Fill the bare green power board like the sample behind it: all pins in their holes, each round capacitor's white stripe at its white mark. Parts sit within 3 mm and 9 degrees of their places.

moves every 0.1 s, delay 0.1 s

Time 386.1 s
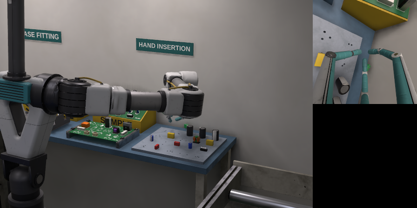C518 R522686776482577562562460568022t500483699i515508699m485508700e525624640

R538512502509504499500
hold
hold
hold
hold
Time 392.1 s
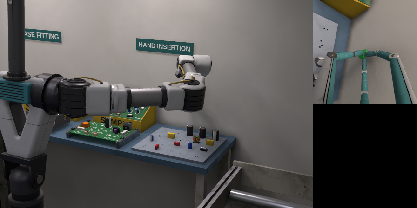C518 R537658781488569571565452558008t500487698i505503696m489504698e526617639

R497406500t499516494i491493496m517482490e495464516
R497409500e493464517
R498423499e492468515
R498439499t499517494i492493496
R498462498
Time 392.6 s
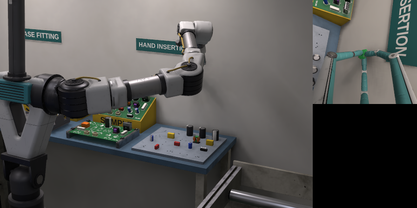C518 R537624781488569571565452559008t500487698i505503696m489504698e524603644

R498480499
hold
Rt499516494i493493497m518483490
hold
hold
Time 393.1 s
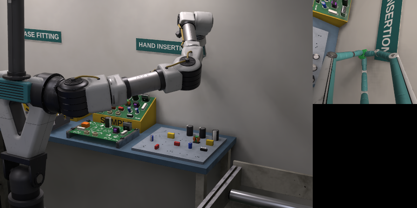C518 R537617781488570571565452559008t500487698i506503697m489504698e523599646

Rt499517494i494494497m518482490 B500499500
B501491500
B501478500
B501467500
B501467500
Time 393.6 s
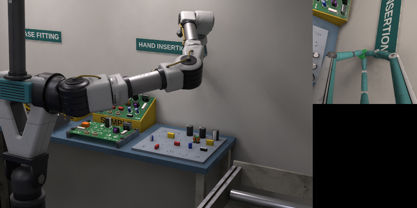C518 R540617780488570571565452559008t500487698i506503697m489504698e526599644

B501478500
hold
Rt499517494i495494498
hold
hold
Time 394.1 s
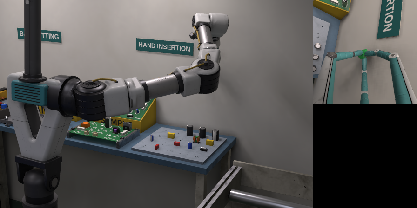C518 R549618775487569571565452559008t500487698i506503697m490504698e535598640

Rt499517494
Rt499517494
Rt499517494
Rt499517494
Rt499517494
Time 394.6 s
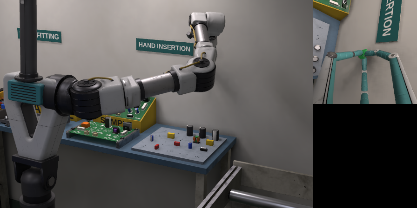C518 R549618776488569571565452559008t500487698i506503697m490504698e535599640

Rt499517494i495494497
Rt499517494
Rt499517494
Rt499517494
R498499499500499498500t499517494
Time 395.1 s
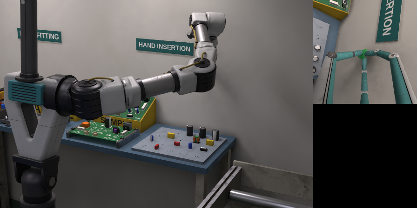C518 R549617776488569571565452559008t500487698i506503697m490504698e535599640

R495502496498495492500t499517494
R493505492496490484500t499517494
R489509487493482475500t499517494
R486513483491476468500t499517494
R483517480488472464500t499517494
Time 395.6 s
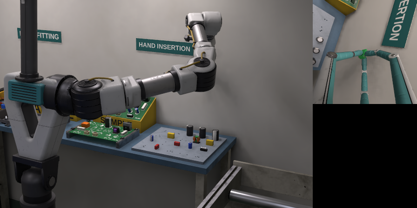C518 R547620773492574567549445567008t500487698i506503697m490504698e535598640

R482520478486470463500t499517494i496494498e499494499
R481522477484468464500t499517494e499494498
R481523476483466465500t499517494e499494499
R481525475481465467500t499517494e498495503
R482525475480465469500t499517494e498495504
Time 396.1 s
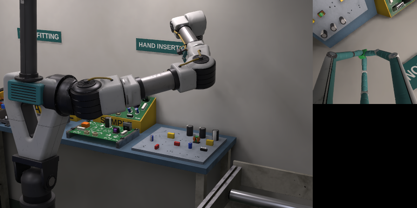C518 R542629763507586551489450586008t500487698i506502697m490504698e535596639

R481523475479464471500t499517494
R480525474478464472500t499517494
R482526475476463474500t499517494
R481526474475463475500t499517494
R481526473474463477500t499517494
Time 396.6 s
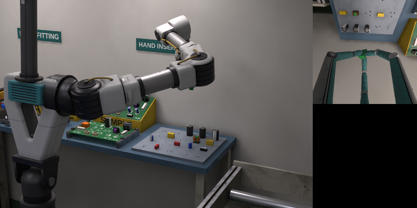C518 R536641751523593530432493573008t500487698i506502697m490504698e533594642

R481528474472463479500t499517494e495498511
R481529474471463481500t499517494e494497513
R481530474469463483500t499517494e493498515
R481529474468464485500t499517494e492499517
R481530474467464486500t499517494e491500519
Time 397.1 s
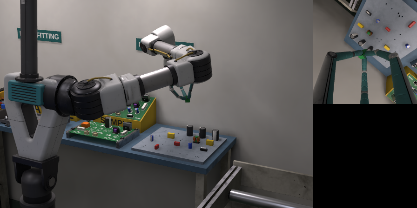C518 R530651741536593511410531532008t500487698i506502697m490504698e532593646

R481531475466465488500t499517494e489499522
R480532476465466489500t499517494e485489524
R480532477464467491500t499517494e480479527
R480532477463468493500t499517494e477481531
R480532478462469495500t499517494i496493498e474484534
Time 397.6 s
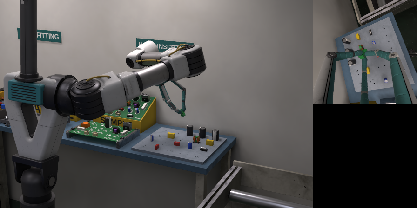C518 R524664730550586489416546471008t500487698i506502697m490504698e527590654

R480534477461470497500t499517494e473493537
R479535478460472499500t499517494e473502537
R479536478459473500500t499518494e473514539
R480535480458475502500t499518494e471517539
R480533481457476504500t499518493e465514541
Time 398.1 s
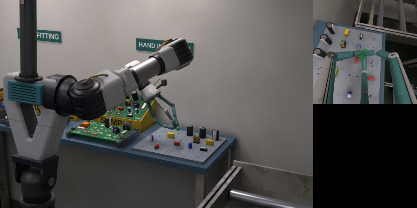C518 R518676721561572468438519423008t500486699i507502697m490504698e516587668

R482531483457478506500t499518493e464518540
R484528485457480508500t499518493e467525536
R488524489459483509500t499518494i495494498e471531531
R490520492464486510500t499518494e471524527
R493518495475490507500t499518493e474516522
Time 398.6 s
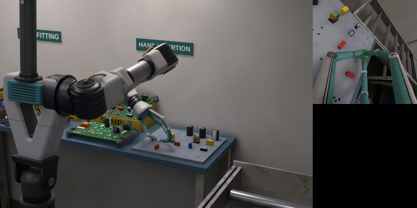C518 R512688713567553448465461415008t500486699i507502697m490504698e501597685

R496516497486494504500t499518493e481510515
R498512498t499518493
Rt499518493
Rt499518493
Rt499518493
